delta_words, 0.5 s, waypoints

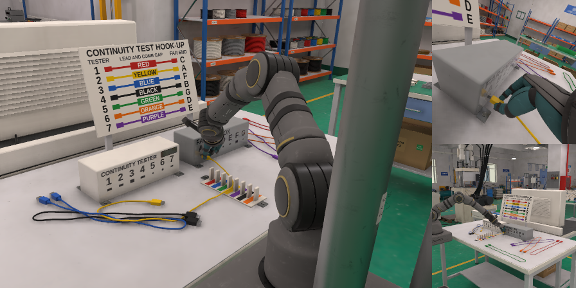R -10 487 1115, -34 90 28, 63 -1 78, 1, tips 14 30 104, 13 49 105, 5 38 53. Base. Camera 525, 1 37 93, 100 -3 0

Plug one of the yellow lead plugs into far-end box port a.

R left 9 away 4 cw 2 close 1t503526488i505474486m500500501 B500500500
